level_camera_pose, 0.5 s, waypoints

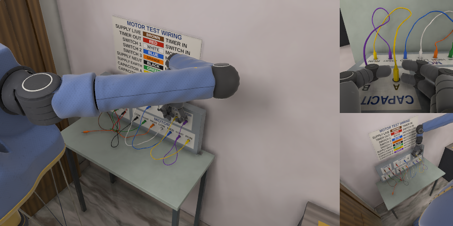R 53 959 1197, 4 100 6, -79 0 61, 19, tips 0 -22 159, 15 20 160, -15 20 160. Camera 1178, 2 61 79, 100 -3 0
R513740549504600506421500561019t500500500i500500500m500500500

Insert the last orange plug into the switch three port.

R501732534502600507409499542016t500504500i500497500m500499500
